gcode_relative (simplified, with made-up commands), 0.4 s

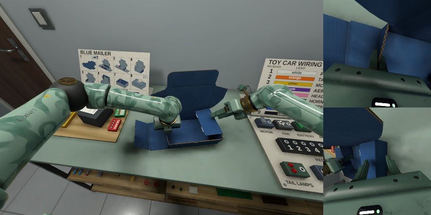R 563 -194 892, 17 58 -80, 40 -78 -48, 49. L 497 39 821, 23 6 -97, 26 -97 0, 2. Base. Head 8 46. Camera 167 12 1319, 69 10 -71, 14 -99 0

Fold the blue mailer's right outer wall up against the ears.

T1 G91 G1 X-8.7 Y18.3 Z-2.6 A-9.3 B-6.8 C-4.0 S45.9
T2 G91 G1 X0.0 Y0.0 Z0.0 A0.0 B0.0 C0.0 S0.0
